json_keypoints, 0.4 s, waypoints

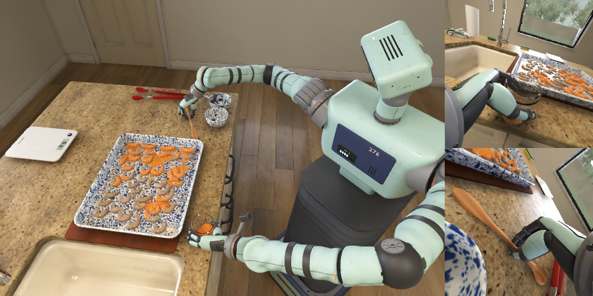R 334 -637 923, -4 -6 -100, 93 -36 -2, 9, tips 13 25 104, 18 47 105, 4 47 105. L 589 -150 956, -23 -83 -50, -96 27 1, 56, tips 13 -5 104, 18 -72 105, 3 -74 105. Camera 786 218 1720, -41 -56 -72, -80 60 -1
{"right": {"points": [338.2, -630.0, 1042.4, 320.0, -631.6, 922.9, 347.3, -642.0, 922.5], "thumb": [12.7, 25.2, 104.4], "index": [17.6, 46.8, 105.1], "middle": [3.9, 47.3, 105.1]}, "left": {"points": [616.5, -50.0, 1015.9, 552.1, -139.9, 955.9, 625.0, -160.0, 955.4], "thumb": [12.6, -4.9, 104.4], "index": [17.8, -72.3, 105.1], "middle": [3.1, -73.9, 105.4]}}

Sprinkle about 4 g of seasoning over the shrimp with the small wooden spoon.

{"right": {"points": [338.0, -630.0, 1042.6, 305.1, -625.8, 923.3, 362.2, -647.6, 922.4], "thumb": [12.6, 8.3, 104.5], "index": [17.6, 67.7, 105.0], "middle": [3.9, 64.0, 105.1]}, "left": {"points": [616.5, -50.1, 1015.9, 541.0, -136.9, 955.9, 636.1, -163.1, 955.3], "thumb": [12.6, 6.4, 104.4], "index": [17.8, -84.1, 105.2], "middle": [3.1, -85.7, 105.5]}}
